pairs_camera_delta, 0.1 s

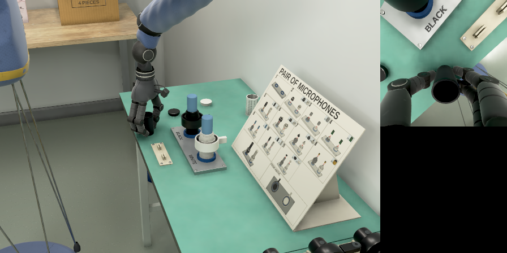R -143 0 1568, 0 88 48, -56 40 -73, 34, tips 0 -28 176, 15 29 178, -15 28 178. Base. Camera 1576, 0 -88 -48

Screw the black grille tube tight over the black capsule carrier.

position x=+2 y=-12 z=-8 rotation rx=+0.0 ry=-11.6 rz=-6.3 grip=-15 thumb thumb_x=+0 thumb_y=+7 thumb_z=-2 index index_x=+0 index_y=-4 index_z=-1 middle middle_x=+0 middle_y=-6 middle_z=-1 | base forward=+0 left=+0 turn_left=+0.0
